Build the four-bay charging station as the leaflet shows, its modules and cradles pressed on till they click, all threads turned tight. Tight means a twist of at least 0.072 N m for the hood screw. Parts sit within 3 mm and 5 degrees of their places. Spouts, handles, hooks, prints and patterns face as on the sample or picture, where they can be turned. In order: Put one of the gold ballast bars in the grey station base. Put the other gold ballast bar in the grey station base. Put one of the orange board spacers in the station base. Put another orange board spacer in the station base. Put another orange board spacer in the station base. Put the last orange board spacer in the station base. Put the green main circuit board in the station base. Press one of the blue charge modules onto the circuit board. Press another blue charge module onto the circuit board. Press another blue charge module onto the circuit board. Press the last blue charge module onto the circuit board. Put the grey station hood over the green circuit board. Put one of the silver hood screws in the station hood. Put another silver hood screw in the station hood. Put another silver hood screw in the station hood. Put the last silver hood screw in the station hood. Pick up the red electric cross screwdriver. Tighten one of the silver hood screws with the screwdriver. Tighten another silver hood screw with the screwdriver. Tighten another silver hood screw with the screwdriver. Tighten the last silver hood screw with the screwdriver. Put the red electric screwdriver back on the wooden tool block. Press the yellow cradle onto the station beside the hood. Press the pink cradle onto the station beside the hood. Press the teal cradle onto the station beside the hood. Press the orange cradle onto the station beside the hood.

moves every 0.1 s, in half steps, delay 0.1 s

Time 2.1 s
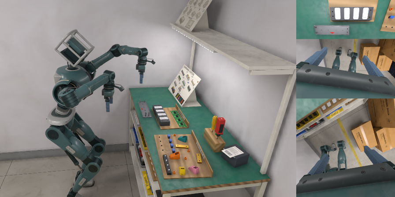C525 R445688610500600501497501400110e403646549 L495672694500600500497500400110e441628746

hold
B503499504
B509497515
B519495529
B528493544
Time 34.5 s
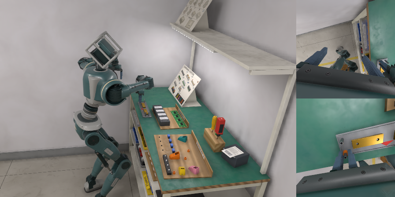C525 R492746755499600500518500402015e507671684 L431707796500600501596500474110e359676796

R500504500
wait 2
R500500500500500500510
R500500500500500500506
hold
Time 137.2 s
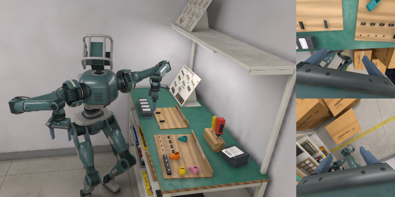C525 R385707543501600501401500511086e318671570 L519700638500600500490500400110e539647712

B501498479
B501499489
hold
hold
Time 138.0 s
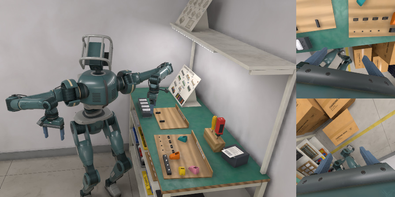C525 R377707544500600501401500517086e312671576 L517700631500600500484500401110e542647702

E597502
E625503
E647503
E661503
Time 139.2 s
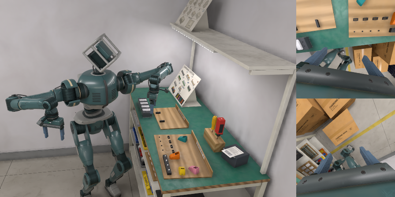C525 R377707544500600501401500517086e312671576 L517700631500600500484500401110e542647702

hold
hold
hold
hold
L502502496
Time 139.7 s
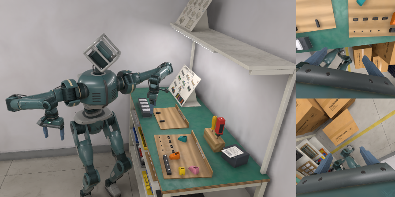C525 R377707544500600501401500517086e312671576 L517700631500600500484500401110e542647702

L508512474500498500500
L514526448500496500460
L521540422500494500460
L527548404500490500460
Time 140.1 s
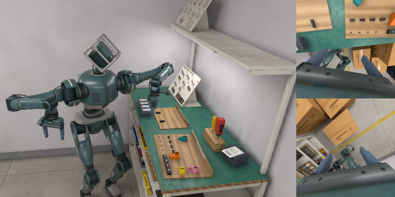C525 R377707544500600501401500517086e312671576 L519704623500600500486500401100e542646697

L531552394500488500460e499492398
L533554390500486500460e493498392
L533554388498486500460e489510392
L533556386498486500460e483520392
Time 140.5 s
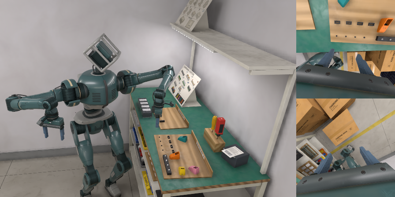C525 R377707544500600500401500517086e312671576 L526715601500600501495501400064e542645677

L533556386498486498460
L533556388498486498500
L531554392498488500500
L529554398498488500500
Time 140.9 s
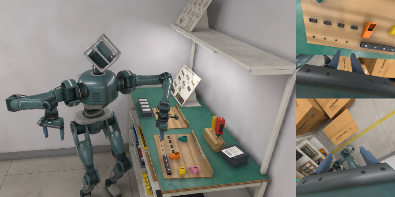C525 R377707544500600500401500517086e312671576 L532727578500600501504501400028e538651654

L525548412498490498500
L520544430498494498500
L514536456
L508530476500498500500
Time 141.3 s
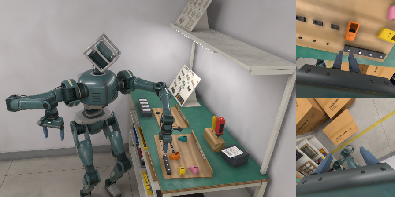C525 R377707544500600500401500517086e312671576 L537737562500600500510500401020e529663636

L506516490
hold
hold
hold
L500500500
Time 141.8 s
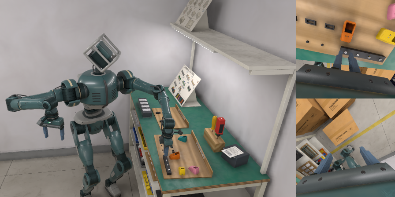C525 R377707544500600501401500517086e312671576 L538740560500600500511500401020e526667632

hold
L498500498
hold
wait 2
L500510500
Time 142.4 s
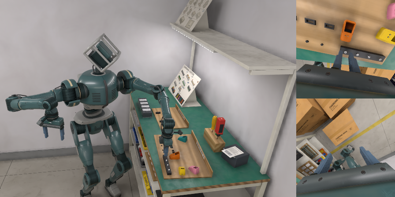C525 R377707544500600501401500517086e312671576 L538740560500600500511500401020e526667632

L500518502
L500520502
L500514500
L500508500
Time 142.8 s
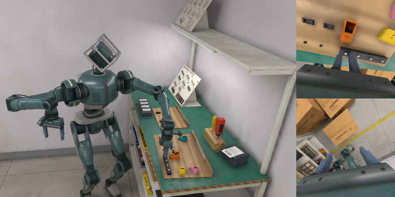C525 R377707544500600501401500517086e312671576 L538743560500600500511500401020e526668632

L500502500
hold
L500498500498500500487
hold
L500500500500500500500
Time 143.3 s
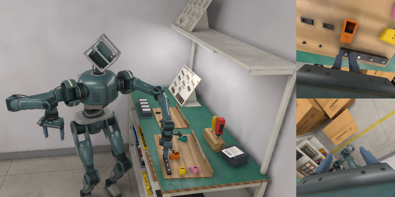C525 R377707544500600501401500517086e312671576 L537744560500600500511500401018e526669632

hold
hold
hold
L500476500500500500497
